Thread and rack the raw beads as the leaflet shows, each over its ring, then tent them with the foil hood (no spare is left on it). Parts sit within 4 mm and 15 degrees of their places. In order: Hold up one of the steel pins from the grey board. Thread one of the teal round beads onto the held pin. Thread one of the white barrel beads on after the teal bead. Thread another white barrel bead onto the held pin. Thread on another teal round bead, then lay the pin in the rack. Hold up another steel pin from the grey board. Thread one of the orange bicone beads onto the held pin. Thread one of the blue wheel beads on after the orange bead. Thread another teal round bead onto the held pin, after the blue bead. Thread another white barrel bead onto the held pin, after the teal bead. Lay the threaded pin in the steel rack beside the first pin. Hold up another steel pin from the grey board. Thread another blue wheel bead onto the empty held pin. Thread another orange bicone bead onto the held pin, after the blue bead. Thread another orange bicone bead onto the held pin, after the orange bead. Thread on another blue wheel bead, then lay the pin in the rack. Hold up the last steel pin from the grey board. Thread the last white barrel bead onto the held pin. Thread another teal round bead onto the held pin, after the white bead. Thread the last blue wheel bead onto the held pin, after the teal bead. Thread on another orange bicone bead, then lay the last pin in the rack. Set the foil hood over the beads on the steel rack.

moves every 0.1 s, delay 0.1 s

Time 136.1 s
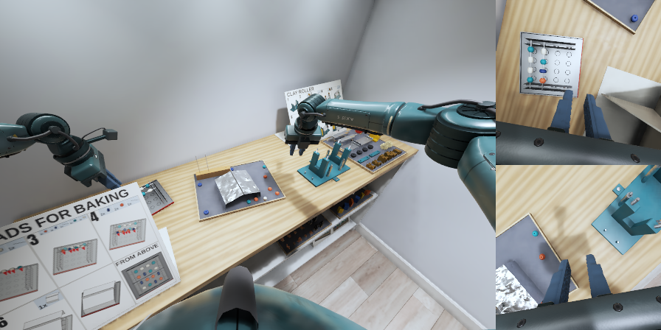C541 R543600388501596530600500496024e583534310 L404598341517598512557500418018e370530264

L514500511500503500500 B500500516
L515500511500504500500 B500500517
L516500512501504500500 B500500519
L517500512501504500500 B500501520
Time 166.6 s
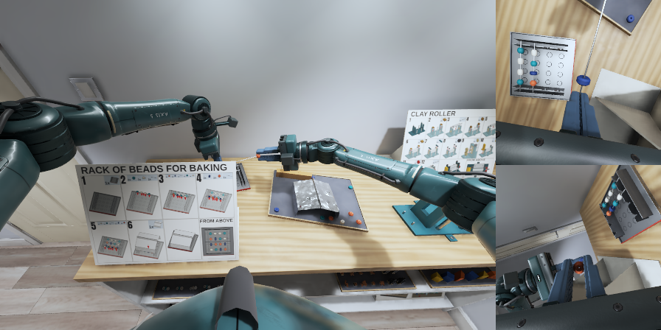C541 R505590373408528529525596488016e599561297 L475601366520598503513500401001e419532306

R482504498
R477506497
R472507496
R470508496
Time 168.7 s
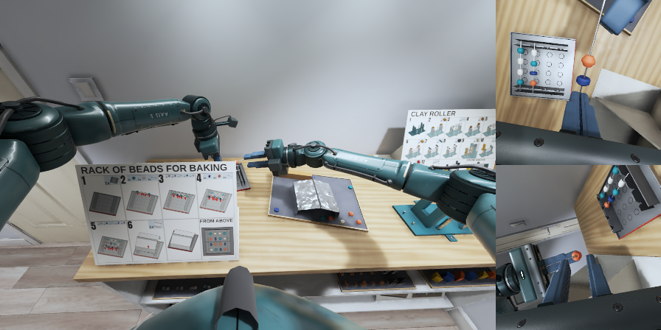C541 R501592366411537526537593496024e602554297 L475601366520598503513500401001e419532306

R546512484507492484500e524478484
R547515485507492484500
R547515485507492484500
R547515484507492484500
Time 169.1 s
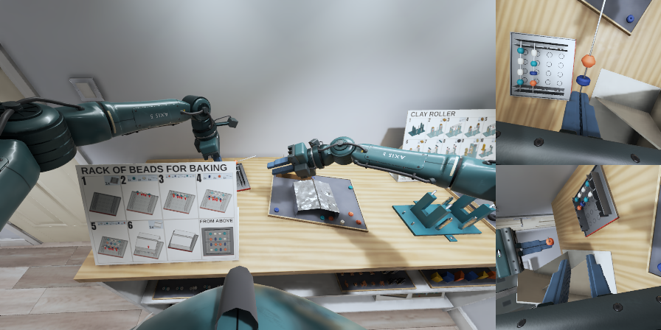C541 R521597359419554523557581510024e612547289 L475601366520598503513500401001e419533306

R547515484507492484500
R547516484507493484500
R546514485507493484500
R546514485507492484500
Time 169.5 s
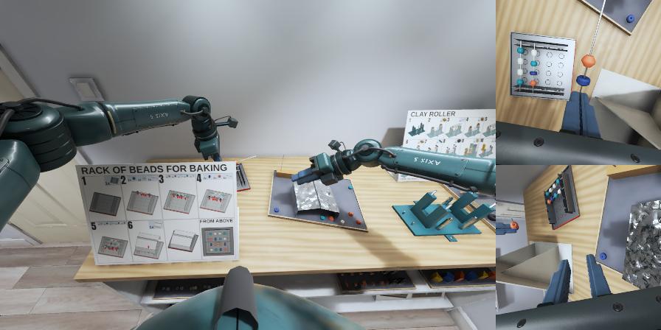C541 R541604353432570522573564525024e620543280 L475601366520598503513500401001e419533306

R546516485507492484500
R546518484507493484500
R545519484508493484500
R544521485508493484500
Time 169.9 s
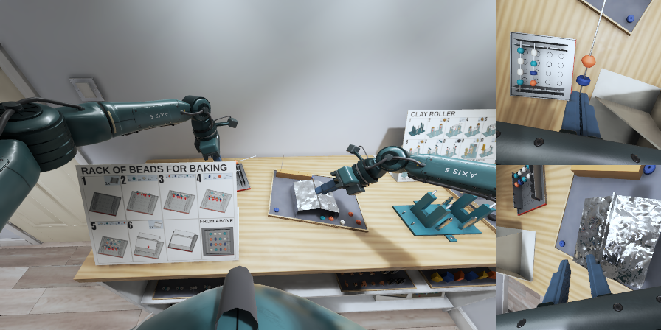C541 R561611346447582524582542539024e626541270 L475601366520598503513500401001e419533306

R543523486507493484500
R542524485507493484500
R542523486507492484500
R540522486507493485500
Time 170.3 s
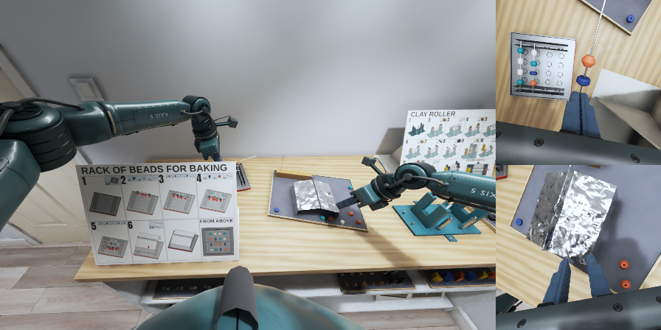C541 R579621340465589529584517552024e629542261 L475601366520598503513500401001e419532306

R531519489505495489500
R520514493503497493500
R510507497502498496500
hold
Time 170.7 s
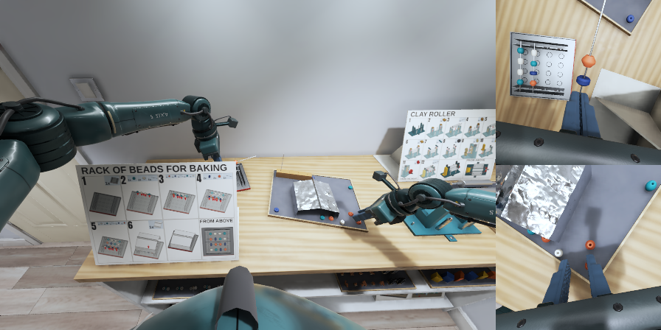C541 R591628336476591533582501558024e630542257 L475601366520598503513500401001e419533306

R500500500
hold
R500501501
R503507503
R506514505e497501512
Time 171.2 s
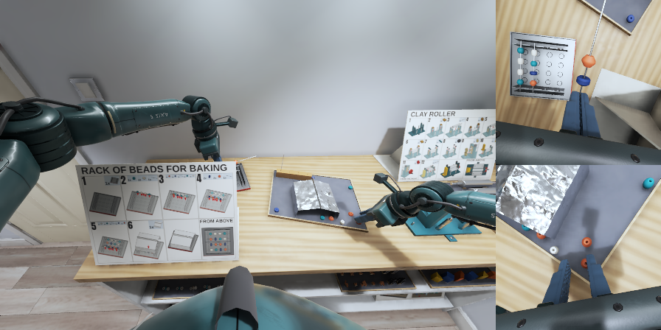C541 R591628336476591533581500558024e630542257 L475601366520598503513500401001e419532306

R505519503
R502517502
R500512499
R500504500
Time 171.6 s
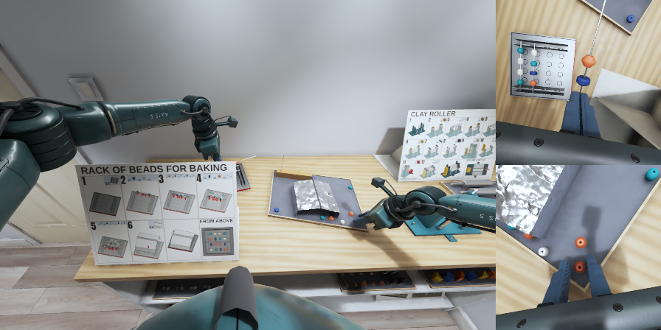C541 R593635338476591533581500558024e629543261 L475601366520598503513500401001e419532306

hold
hold
R500500500500500500490
hold
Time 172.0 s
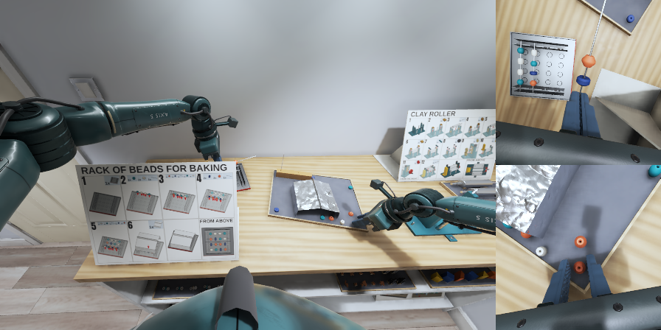C541 R593636338476591533581500558021e629543261 L475601366520598503513500401001e419532306

hold
R500500500500500500497
R500498500
R499491500
R497482502499501501500
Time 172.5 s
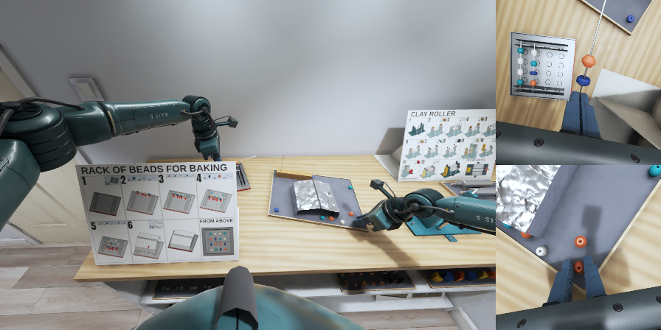C541 R593635337476591533581500558016e629543260 L475601366520598503513500401001e419532306

R486475506497503506500
R474472511494506512500
R466472514493507515500
R464474514492507516500
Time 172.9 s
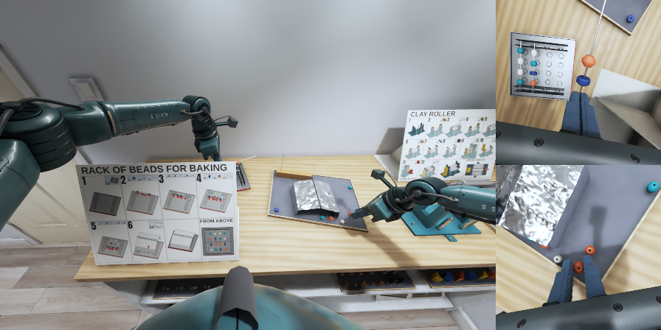C541 R585625341467590530584513553016e629542262 L475601366520598503513500401001e419532306

R464475514492507516500
R464476514493507516500
R463477514493508516500
R463478515492508516500
